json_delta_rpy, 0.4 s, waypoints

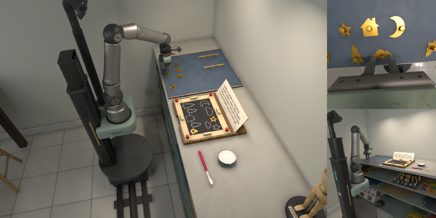R 400 196 42, 0 0 -100, 0 -100 0, 32. Base. Camera 232 -1123 1010, 6 70 -71, 98 -16 -8

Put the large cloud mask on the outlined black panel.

{"arm": {"position": {"x": 1.2, "y": -1.3, "z": -16.6}, "rotation": {"roll": 0.0, "pitch": 0.1, "yaw": 0.0}}, "base": {"forward": 0.0, "left": -0.1, "turn_left": 0.0}}
